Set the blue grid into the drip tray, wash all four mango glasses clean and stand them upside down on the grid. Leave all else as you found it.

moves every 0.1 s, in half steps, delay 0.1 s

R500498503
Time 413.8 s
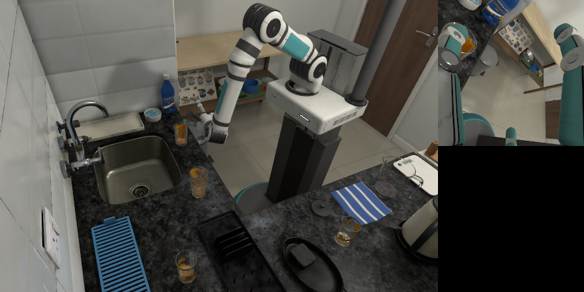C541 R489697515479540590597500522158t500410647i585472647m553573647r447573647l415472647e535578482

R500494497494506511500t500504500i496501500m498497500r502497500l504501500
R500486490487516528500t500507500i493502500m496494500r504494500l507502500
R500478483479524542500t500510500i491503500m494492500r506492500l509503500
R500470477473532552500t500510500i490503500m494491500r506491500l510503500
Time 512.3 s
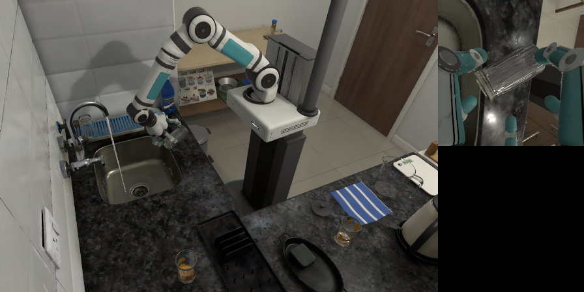C541 R446720519535579551592481465104t500440647i556482646m535548647r465549647l443481646e484590508

hold
hold
hold
hold
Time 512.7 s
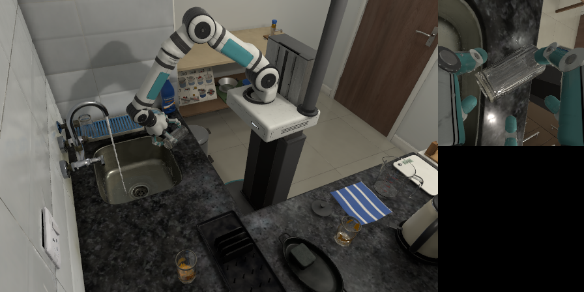C541 R446720519535579551592481465104t500440647i556482646m535548647r465549647l443481646e484591508

R510522503504500498500
R518548506508500496500
R517556510509500494500
R515550514508500493500t500502500i498501500m499499500r501499500l502501500
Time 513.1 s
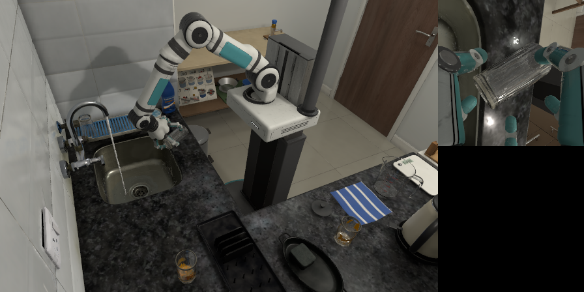C541 R448727520537576554591480465104t500440647i556482646m535548647r465549647l443481646e481595506

R512542514506500495500t500505500i495502500m497496500r503496500l505502500
R507532510504500498500t500509500i492503500m495493500r505493500l508503500
R505516506t500511500i490503500m494491500r506491500l500500501
R502504504500500500500t500511500i489504500m493490500r507491500l498499500
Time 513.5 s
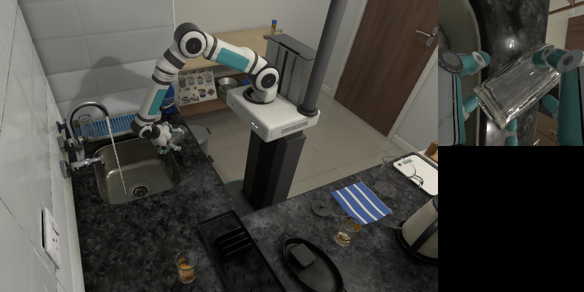C541 R450735522540572557591479464092t500446647i551484646m532544647r468544647l448483646e476603504

Rt500511500i489503500m496493500r507490500
Rt500511500i501500500m501501500r507490500
R502500501500500500500t500512500r507490500
Rt500502500i498501499m499497499r502498499l502501500
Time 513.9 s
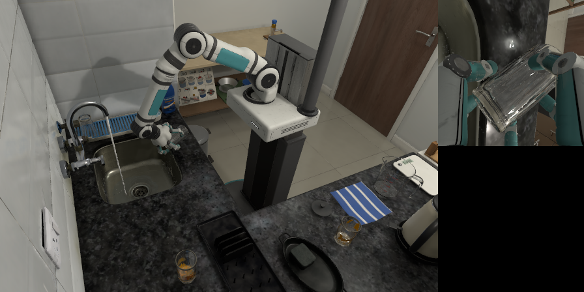C541 R450735523540572557591479463072t500460647i547484647m529542647r476533647l445482647e476603504

Rt500502498i489504498m494490498r504496497l510503499
Rt500501498i488504498m492488497r503496497l511504499
Rt500506498i486505498m491486497r505493497l512504499
Rt500506499i486506498r506493498
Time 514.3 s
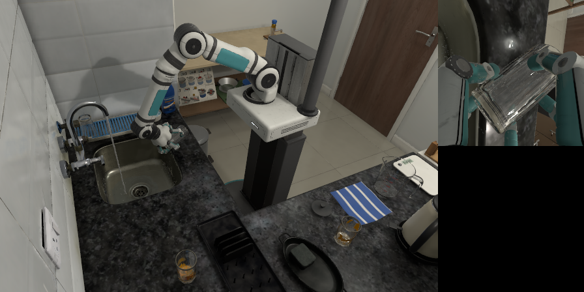C541 R450735523540571557591479463067t500462646i545483646m528541646r478530645l450484646e476603504

Rt500507498i485507497m492485497r507492497l510504498
Rt500508498i484508496m492484497r507491497l511504498
Rt500508497i483509495m491483496r508490496l512504498
Rt500509497i481509495m491482496r508489496l513504498
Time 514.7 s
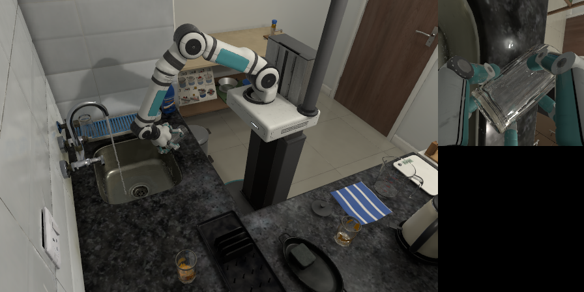C541 R450735523540571558590479463065t500464646i545483647m527541647r478530646l451484646e476604504

Rt500510497i480510495m490480495r509488495l514505498
Rt500510496i479511494m489479494r510487494l515505497
Rt500511496i478511493m489478494r511486494l516505497
Rt500512495i477512492m488477493r511485493l517505496
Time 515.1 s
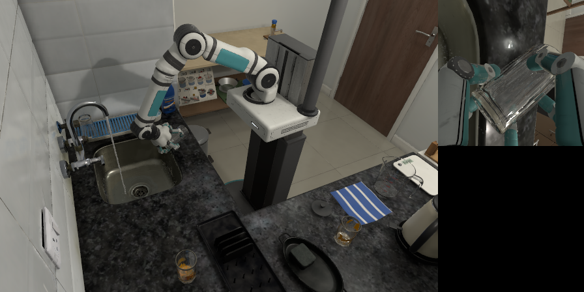C541 R450735523540571558590479463065t500464646i545483647m527541647r479530646l453484646e476604504

Ri476512492m488475493r512484493l518506496
Rt500513495i474513491m487474492r512483492l518506495
R500490500494500505500t500514495i473514491m487473491r513482491l519506495
R497462498486500509500t500515495i472515490m486472491r513481491l520507495
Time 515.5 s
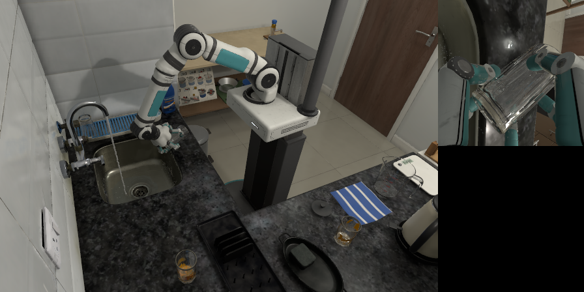C541 R450735523541571558590479463064t500465645i544483647m527540647r479530646l454485646e476604504

R488436496480502517500t500516494i473516489m487472490r513480490l520506495
R476422499481508526500t500517493r514478488
R454424508485518534500t500518492i479515490r515476487l515505495
R422436524494534545500t500519491r516475486
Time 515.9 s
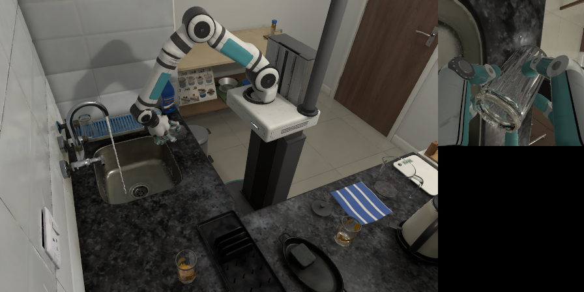C541 R446722522531582548591488461058t500465646i536486645m521533645r479530646l461487645e484591509

R400450537501548553500t500520491i480514490m492478491r516474485l515505495
R391464543502556554500i479515490m491476490r517473484l516506495
R388474546502558551500t500521490i478515489m490475489r517472483l517506494
R387480548502558551500t500522490i477516488r517471483l518506494
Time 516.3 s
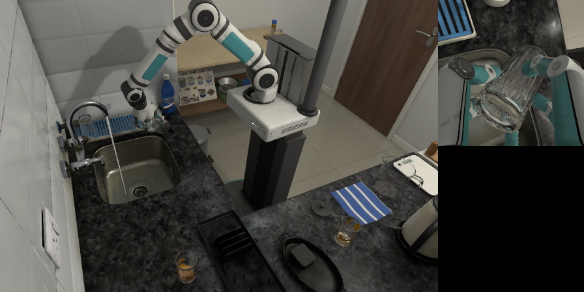C541 R423712529513591539569519431057t500465645i536486645m521533645r480530645l462487645e487584517

R387482548500558550500t500523489i476516487m489473488r518470482l519506493
R387484548497558550500i475516487m488472487r518469481l520507493
R387486548495560551500t500524488i474517486r519468480l521507492
R387486548493560550500t500525488i473517485m487471486r519467479l522508492
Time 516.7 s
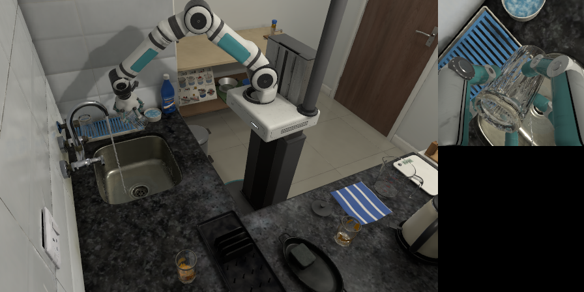C541 R397709540495593536521536409057t500465645i536486645m521533645r480529645l462487644e482588523

R389486549489558549500t500526487i472518484m487470485r519467478l523508491
R391488546486556549500i471518483m486469484r520466477l523508490
R402490541485550544500
R420490533488540536500
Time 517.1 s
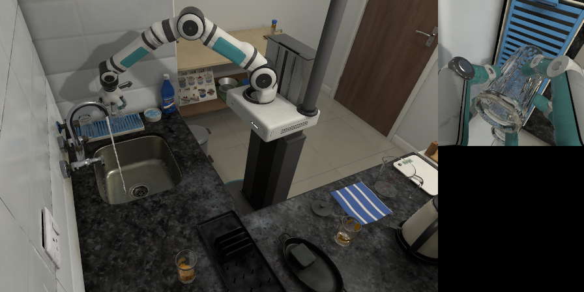C541 R372707550477592533469525408057t500466645i536486645m521533645r480529645l462488644e476597529

R446492522491528526500
R478496509t500527486i470519482m486468483r519465476l523508490
R497496500499502504500
hold
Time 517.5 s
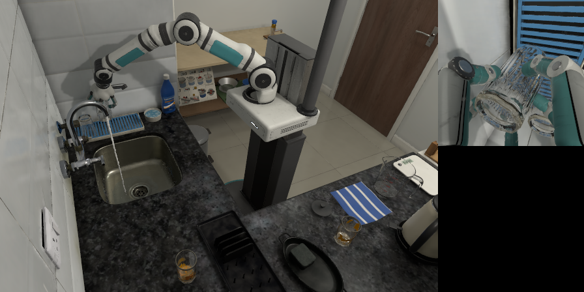C541 R362706554469590532450514414057t500466645i536486645m521533645r480529645l462488644e472603532

hold
hold
Ri471520482
R505498496
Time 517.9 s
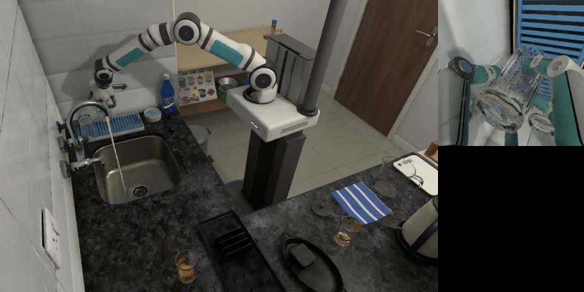C541 R362706554469589532451514414057t500466645i536486645m521533645r480529645l462488644e472602532

R506496495
hold
Rm487467483r518464476l523509491
hold
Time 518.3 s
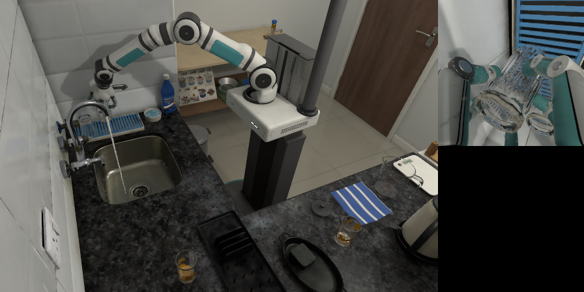C541 R363706553469589532451514414057t500466645i536486645m521533645r480529645l462488644e473602531

hold
hold
hold
Ri471521482
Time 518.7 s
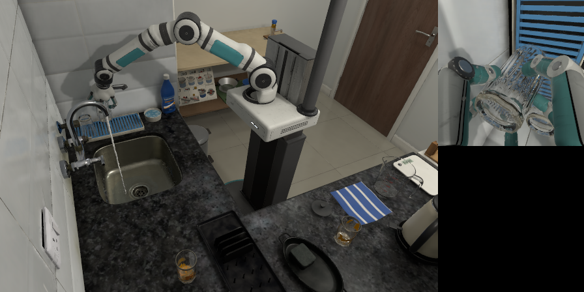C541 R363706554469589532451514414057t500466645i536486645m521533645r479529645l462488644e473602531

R497504498502502501500
R485518494503504502500
R477526490503506502500
R477526490502508504500
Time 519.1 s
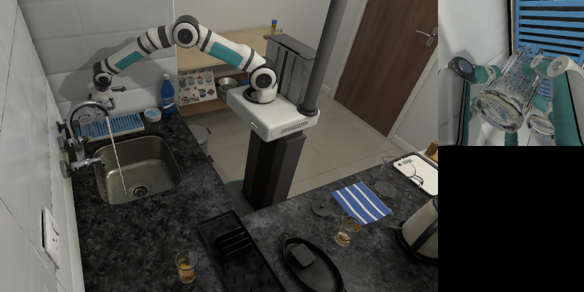C541 R360709553469589534449515415057t500466645i536487645m521533645r479529645l462488644e471605531

R486522492i471522482m488466483r517463476
R497520498
R503516500502500501500
R503514500i472522482r517464477
